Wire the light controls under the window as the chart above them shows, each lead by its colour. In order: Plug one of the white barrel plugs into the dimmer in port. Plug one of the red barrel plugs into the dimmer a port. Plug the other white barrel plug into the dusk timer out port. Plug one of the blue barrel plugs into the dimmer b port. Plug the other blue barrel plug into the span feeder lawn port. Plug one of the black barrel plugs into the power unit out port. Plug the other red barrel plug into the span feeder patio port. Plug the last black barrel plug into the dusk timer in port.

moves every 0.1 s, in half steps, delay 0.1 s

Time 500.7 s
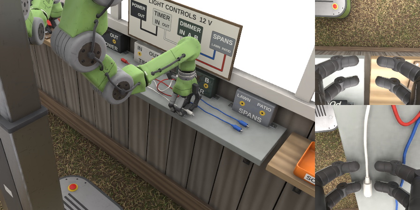C538 R539695490506600494569500572021t519481630i518518630m482518631r482482631e478635442 L399673586500600500423500563026t518521631i518479631m482479631r482521631e397634513

Rt500503500i500495500m500495500r500505500
Rt500503500i500495500m500495500r500505500
Rt500504500i500495500m500500499r500500499
Rt500504500i500495500m500501499r500500499
Rt500504500i500495500
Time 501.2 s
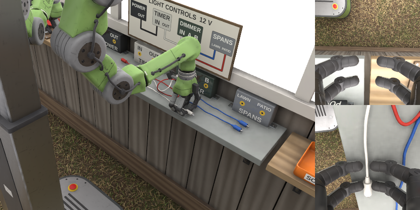C538 R539695490506600494569500572007t519487631i518510630m482513631r482486632e478635442 L399673586500600500423500563026t518521631i518479631m482479631r482521631e397634513

Rt500504500i500495500
Rt500504500i500495500
Rt500504500i500495500
Rt500504499i500494499
Rt500503497i500494496m500494498r500506497
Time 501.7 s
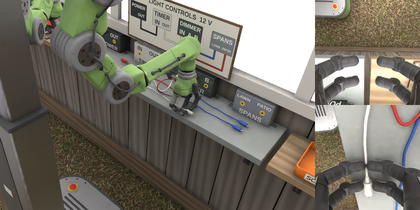C538 R539695490506600494569500572000t519491632i518506632m482515630r482486631e478635442 L399673586500600500423500563026t518521631i518479631m482479631r482521631e397634513

R500502497t500510492i500484488m500485491r500516491
Rt500516487i500477480m500477484r500524484
Rt500517487i500475480m500476483r500524483
R499496499i500476481
R496476501500496500500
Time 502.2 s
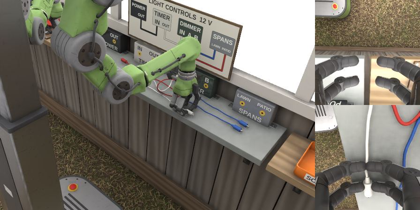C538 R539695490506600494569500572000t519492630i518505630m482513630r482488630e478635442 L399673586500600500423500563026t518521631i518479631m482479631r482521631e397634513

R490454507500490500500
R474434522500478500500
R458426537500464500500
R444440551500450500500
R435464559500440500500
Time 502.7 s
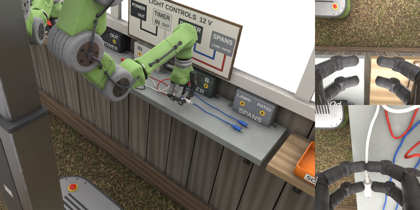C538 R534683494507600495557500582000t519492630i518504630m482513630r482488630e477632442 L399673586500600500423500563026t518521631i518479631m482479631r482521631e397634513

R431486563499436501500
R431496563499434501500t499515489
R431498563501434501500
R431500563501434501500
R433500564501436501500e501492521
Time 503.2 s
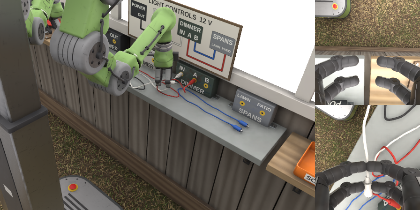C538 R517678511509600499505501600000t518492630i518504630m482513630r482488630e476630444 L399673586500600500423500563026t518521631i518479631m482479631r482521631e397634513

R436498564501436501500e501490527
R436498564501436501500e502492531
R436502564501434501500e501496535
R440506565501434504500e500496541
R445514564500438503500t500516488r500524483e500496544
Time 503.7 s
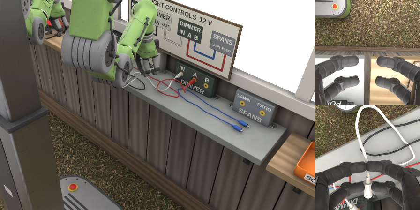C538 R501678528509600504450501586000t518492630i518505631m482513630r482488630e477628452 L399673586500600500423500563026t518521631i518479631m482479631r482521631e397634513

R472526563501454501500i500476480e503498547
R500532558501472501500e507498548
R520522547503488503500
R525508535
R519500517503500500500
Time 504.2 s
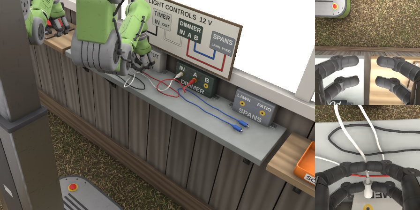C538 R495684544506600505423501563000t518492630i518505631m482513630r482488630e478627464 L399673586500600500423500563026t518521631i518479631m482479631r482521631e397634513

hold
hold
hold
hold
hold
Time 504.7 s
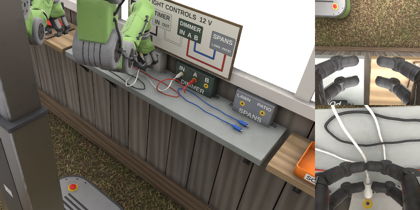C538 R497685546506600507422500563000t518492630i518505631m482513630r482488630e479627466 L399673586500600500423500563026t518521631i518479631m482479631r482521631e397634513

hold
R501500499
hold
hold
hold
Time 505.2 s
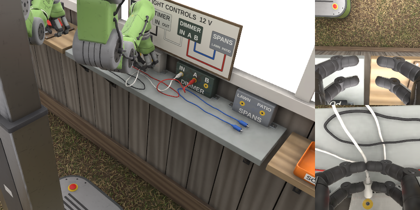C538 R497685546506600507423500563000t518492630i518505631m482513630r482488630e479627466 L399673586500600500423500563026t518521631i518479631m482479631r482521631e397634513

R510496507499500501500
R519496515497500503500
R518494516
R512494513
R510496510
